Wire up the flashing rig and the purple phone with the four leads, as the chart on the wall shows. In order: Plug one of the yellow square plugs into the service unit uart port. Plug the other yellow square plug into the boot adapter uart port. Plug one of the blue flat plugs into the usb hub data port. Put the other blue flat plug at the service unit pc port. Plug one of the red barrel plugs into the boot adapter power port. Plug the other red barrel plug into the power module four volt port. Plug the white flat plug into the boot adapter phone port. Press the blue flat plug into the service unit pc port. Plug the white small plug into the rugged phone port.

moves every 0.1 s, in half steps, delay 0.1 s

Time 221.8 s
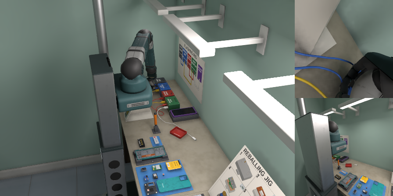C531 R506768721529595489477518596000t519543604i520550605m507545563e493638653

hold
R517498510
hold
R517500510
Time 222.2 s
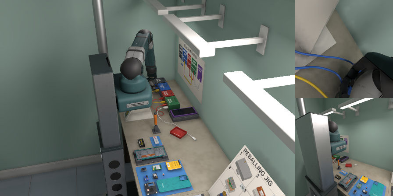C531 R506768721529595489477518596000t520543604i520550605m507545563e493638653

R517500510
hold
hold
R512498507t501518488i503485490
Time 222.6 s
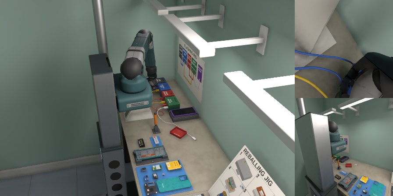C531 R506768721529595489477518595000t520543604i520550605m507545563e493638653

R505498505t500509494i501493495m500499503
R501498504t499495501i499507501m500499506
R501500504500502502500t498486503i497513502m500498509
R501500504t498484504i497514503m500499508
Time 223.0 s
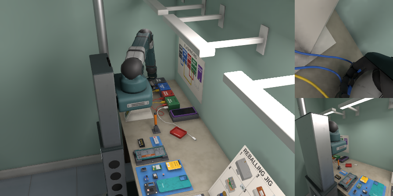C531 R506768721528595489477518596000t519542604i520554605m507544567e493637653

R501496506t498487503i496513504m500500506
R496498501t498493501
R496494501t498495500i498505501
R499484502i499501500
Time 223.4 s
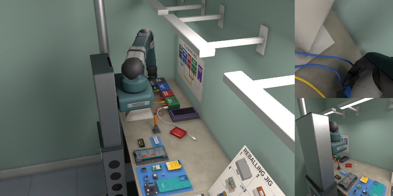C531 R507767721528595489478517596013t518528607i517568608m507543574e493637653

R502472501t499500499i500498499
R504470501t500502499i500497499
R504474499
R504484501i500498500
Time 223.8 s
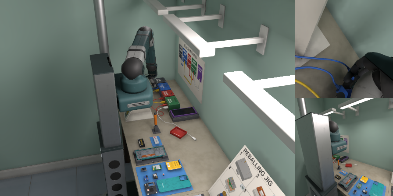C531 R507761722528595489478517596013t517527606i517566608m507543574e493632652

Rt500501500
R504500499
hold
hold
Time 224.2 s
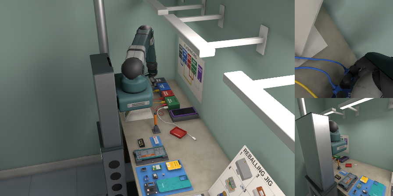C531 R507760722528595489478518596011t517529606i517565608m507543574e493631651

hold
R504492472506500499500
R511486440511500495500
R517484416515498492500
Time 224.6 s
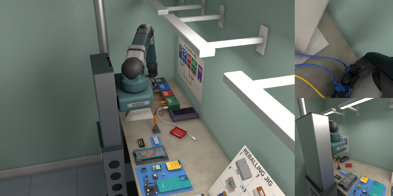C531 R509758713530595495478512597011t517529606i517565608m507543574e494627650

R520486401514494489500
R520494393507488484500
R520504393500482482500
R521510396495482481500
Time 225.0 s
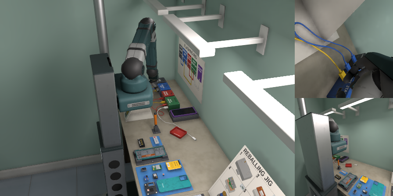C531 R512757694540591502471511595011t517529606i517565608m507543574e498619646

R521512405492488485500
R524512418490500494500
R528510434492510502500
R524508447495514505500
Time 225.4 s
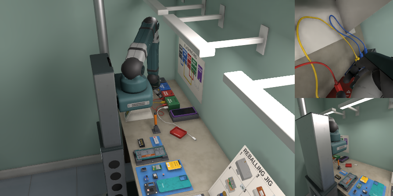C531 R517760674545589497471517594011t517529606i517565608m507543574e503618645

R519506460497514505500
R513504476497508503500
hold
hold
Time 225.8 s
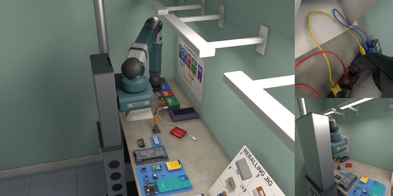C531 R519760670543590494476518595011t517529606i517565608m507543574e506618644

R502498500500502500500
hold
R500500500500500500500
R498504500
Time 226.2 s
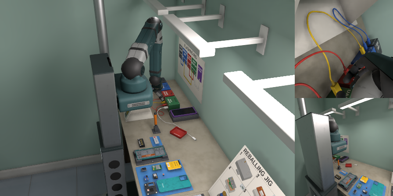C531 R519760670543590493476518595011t517529606i517565608m507543574e506618643

R494516499500498500500
R490530500
R490532500500498500500
R494526499
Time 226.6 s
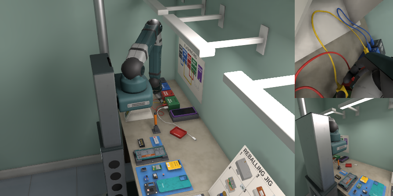C531 R518765670543590494475518595011t517529606i517565608m507543574e506623646

R498516500
hold
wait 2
Rt501504500i501495500
hold
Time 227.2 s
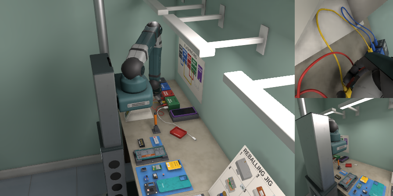C531 R518768670543590494475518595010t517529606i517565608m507543574e506625646

Ri501495500
Rt500502500i500495500
Rt500502500i500495500
Rt500498500i501495500
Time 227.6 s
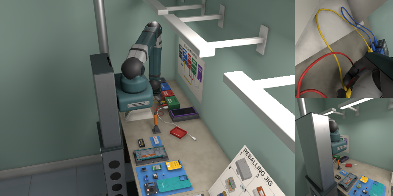C531 R518768670543590494475518595002t518534606i518557608m507543574e506625646

Rt500497500i501495500
Ri501495499
Rt500502499i500498498
Rt501511496i501492495m500500498
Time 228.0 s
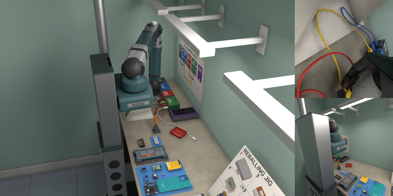C531 R518767670543590494475518595002t518531606i519553608m507543574e506625646

Rt502518492i503486490m500500497
Rt502521488i504482486m500500497
Rt502517491i504484489m500500497
Rt501515492i503486491m500500497
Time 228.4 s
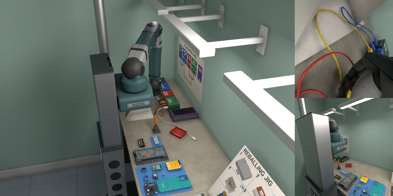C531 R517768670543590494475518595000t518538604i520550606m507543571e506625646

Rt502513493i502488493m500500497
Rt502511494i502489494m500500497
Rt502510496i502491495m500500497
Rt502511495i502490494m500501498
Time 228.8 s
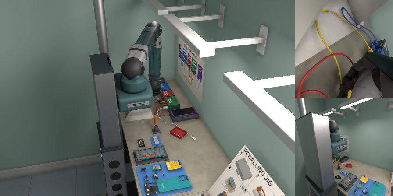C531 R517767669543590494475518595000t517539605i520549606m507543567e506625646

R504500501
R506500501t502510495i502491494
R509500502500502500500t502508496i502492495m500500501
R511500504i502492496
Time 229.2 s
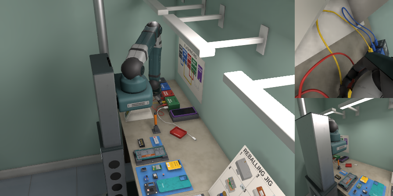C531 R517767669543590494475519595000t517539605i520549606m507544566e506625646

R514500505m500500502
R514500507502504500500t502509496i502491495
R518500508
R521500509t502510495
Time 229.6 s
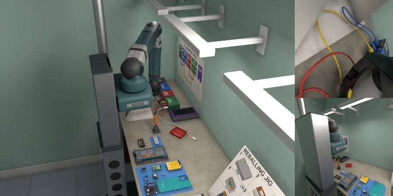C531 R518767669543590493475519595000t517539605i520550605m507544568e507625646

R519500512502504501500i502490495m499500500
R519500512t502511495
Ri502489495m500500499
Rt502511495
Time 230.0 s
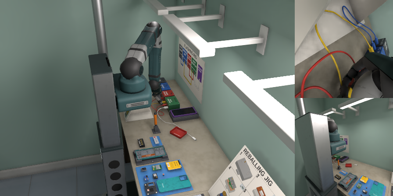C531 R518768668544590493476519595000t517540604i520550604m506544568e507625646

Rt502512495i502487495
R514500515t502510496i501490497
R506500515t502502500i500499501m500499503
R501500514503502503500t501493502i499510503m500500506
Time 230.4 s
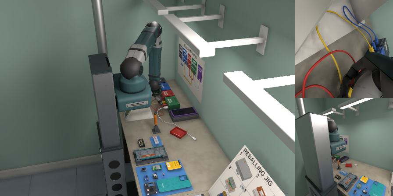C531 R518767668543590493476519595000t517540604i520551605m507544568e507625646

R499500513t501490502i498514503
R497498513t500488503i497515504m500500504
R497498513500502502500t500493501i497514504
R496498507499500502500t500498500i497507502
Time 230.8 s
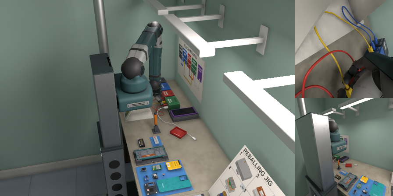C531 R519767669543590494476518595010t518530606i518565607m507544573e507625646

R495494503i499500500
R496488501i500497500
R502478501
R506470501500502500500i500498500
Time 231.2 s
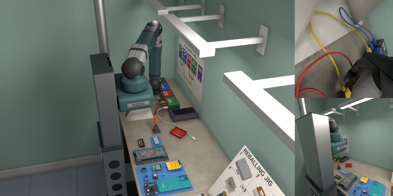C531 R518765669542590494475518595012t518529606i517567608m507543574e506622645

R506470501
R504478499
R504492499500502500500
hold
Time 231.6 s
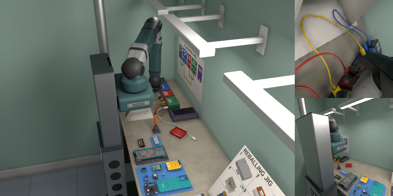C531 R518760670542590494476518595011t518529606i517565608m507543574e506618643

R502500500
hold
R503496493504504501500t499489502i499510500
R506494482509514504500
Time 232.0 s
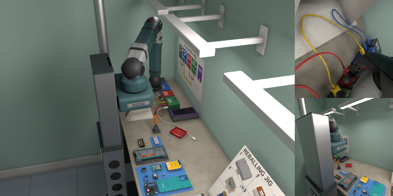C531 R519760670542591494477517596011t518529606i517566608m507543574e506617643

R512492471516522507500
R518490461520526506500t499497499
R516486461520526506500
R511482467520524506500
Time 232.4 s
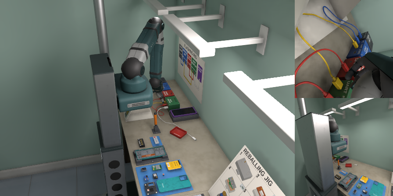C531 R521757662537593499496503600026t516519607i516575608m507543574e511618642

R507478476521520503500
R505474485521516503500
R502480491517510502500
hold
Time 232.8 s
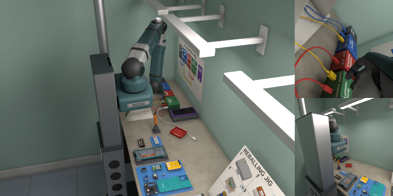C531 R522752659534594509508488599026t516519607i516575608m507543574e513619641

hold
R502500500500500500500
hold
Rt500500501i500501502
Rt501495508i499507510
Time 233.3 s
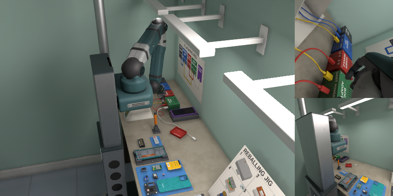C531 R522752659535593509508487599026t516518607i516576609m507543574e513619641

Rt501486516i498518516
Rt500476515i499524513
Rt500475508
Rt500483501i501510500
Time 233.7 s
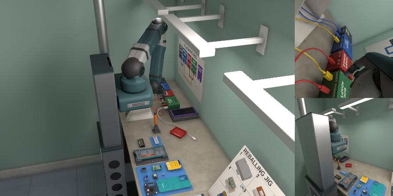C531 R522752659535593509508487599062t517496624i515601625m507543574e513619641

Rt499492499i501505499
Rt498497499
hold
Rt499500500
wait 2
Rt500507501i500497501
Rt500512501i500488501
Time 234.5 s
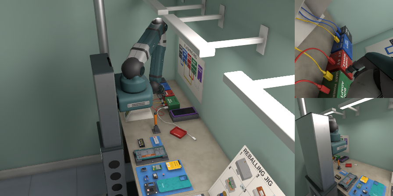C531 R522752659535593509508487599070t515489623i516604624m507543574e513619641

Rt500514501i500487501
Rt500513500i500488500
Rt500513500i500489500
Rt500513500i500488500
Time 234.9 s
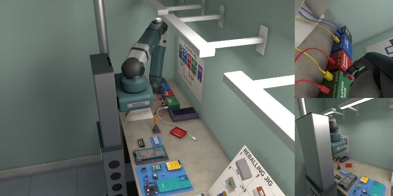C531 R522752659535593509508487599042t515508624i516586626m507543574e513619641

Rt500513500i500488500
Rt500511500i500488500
Rt500509500i500488500
Rt500508500i500488500
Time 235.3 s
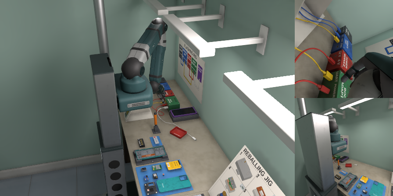C531 R522752659535593509508487599021t515521624i516570626m507543574e513619641

Rt500509500i500494500
Rt500508500i500494500
Rt501506499i501491498
Rt500501500i500497500
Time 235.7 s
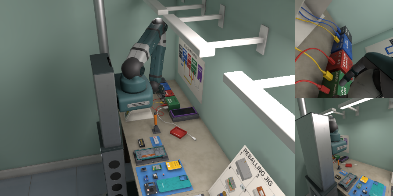C531 R522752659535593509508487599009t515529624i516563625m507543574e513619641

Rt501509497i501491497
R496502501496496499500t500500501i499503501
R495508503491492496500t500506498i500494498m500500499
R493510504491488496500t499497501i499505501m499500500
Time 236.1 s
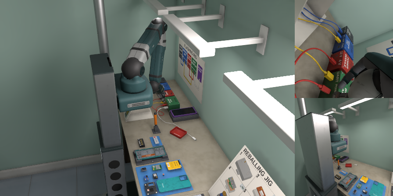C531 R522753659536593507504491600002t516534623i516558624m507544573e512619641

R493510504488488495500
R493508506488488495500m500500501
R493508506491488496500
R493508504491488496500
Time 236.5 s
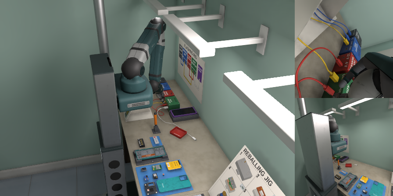C531 R520755660539592503494499600007t515531624i515562625m506544574e511618642

R493510504489488496500
R493510506489488496500
R493508504491488496500
R493508504491486496500
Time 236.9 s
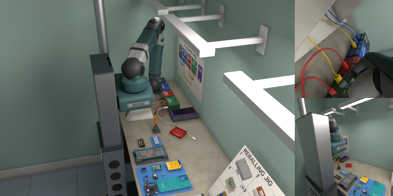C531 R519757661541591500486506599007t515531624i515562625m507544574e509618643

R493510504489486496500
R495506503493492497500
hold
hold
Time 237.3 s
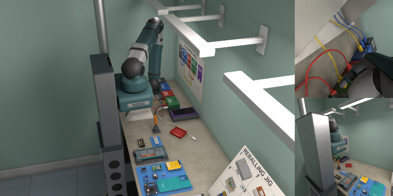C531 R518759661543590498480512597007t515531624i515562625m507544574e508618643

R498512499500498500500
R495522497
R496524499
R498518500
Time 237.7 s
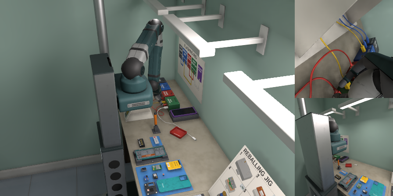C531 R517763661543590498480512597007t515531624i515562625m507544574e508622645

R500510498
R500504500
hold
hold
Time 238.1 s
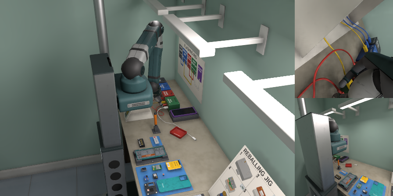C531 R517764661543590498480512597007t515531624i515562625m507544574e508624645

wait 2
Rt500505500i500497500
hold
Ri500497500
Rt500504500i500496500
Rt500503500
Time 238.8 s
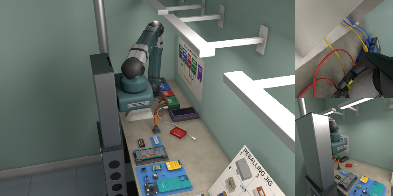C531 R517764661543590498480512597001t515536624i516559625m507544574e508624645

Rt500504500i500496500
Rt500504500i501496500
Rt500504500i501496500
Rt500507498i501493498
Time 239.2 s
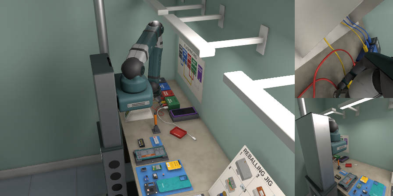C531 R517764661543590498480512597000t515539625i516556626m507544574e508624645

Rt502523490i504477489m500500497
Rt503528487i505472486
Rt502522491i504478490m500500497
Rt502517493i503483493m500500497
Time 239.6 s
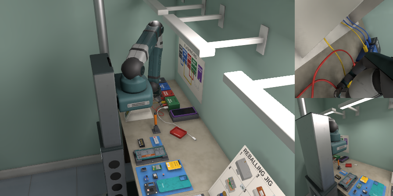C531 R517764661543590498480512597000t515541624i517554625m507544571e508624645

Rt501512496i502488496m500500497
Rt500507498i500493498
R502500501m499500500
R507500503500502500500m500500501
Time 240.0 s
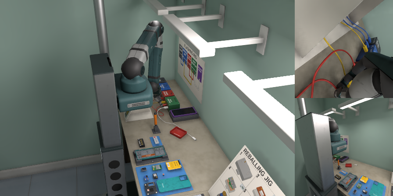C531 R517764661543590498480512597000t515541624i516554626m506544569e508624645

R509502502
R509502502
R509502504
R512502505500502500500
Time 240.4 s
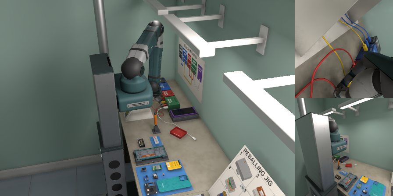C531 R518764661543590498481512597000t517542624i516553626m507544570e509623645

R512502505
R511502504
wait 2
R505502503t498505498i501495498m500500501
R500502500t498498499i500501499m500500503
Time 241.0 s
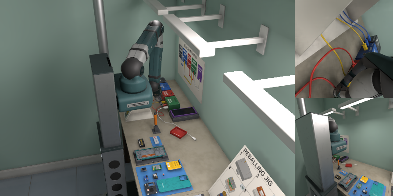C531 R518764661543590497481512597000t518542624i516553625m507544570e509623645

R500502498t497492500i499507500m500500504
R500500498t498490500i499509500
R500498500t498489501i499509501
R500494500i499506500
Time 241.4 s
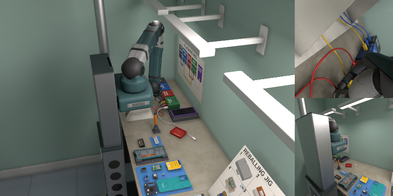C531 R518763661543590497481512597005t515532624i516561625m507544574e509623645

R500486500t500498500i500502500
R500480500
R502478500
R502480500
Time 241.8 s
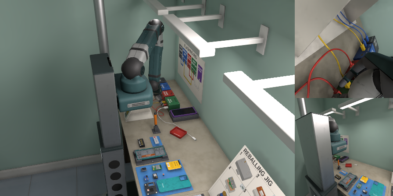C531 R518760661543590498481512597008t515530624i516563625m507544574e508619643

R502488500500500500500
R500496500
hold
hold
